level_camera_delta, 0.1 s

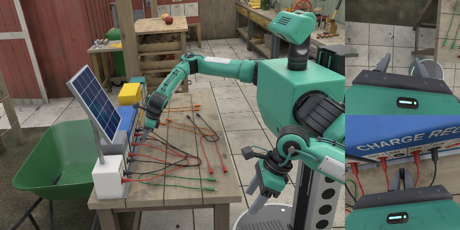R -192 703 1220, -42 91 1, 1 0 100, 13. L 178 577 616, -42 91 5, 13 0 99, 66. Base. Camera 1610, -3 44 90, 100 8 0

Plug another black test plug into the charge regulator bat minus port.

R489499500500501500487 L500500500 B500500500
